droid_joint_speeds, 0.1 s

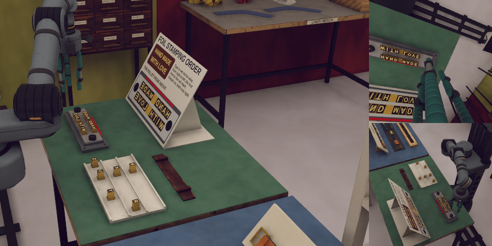R joints 6 -76 54 46 -29 96 162, 386 442 123, 0 0 -100, -86 52 0, 48. Torso joints 735. Base. Camera 80 -1230 853, 37 81 -47, 91 -40 2

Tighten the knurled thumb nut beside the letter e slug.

[-0.09, 0.10, -0.08, -0.01, -0.05, 0.12, -0.06, 0.53, 0.000, 0.000, 0.000, 0.00]
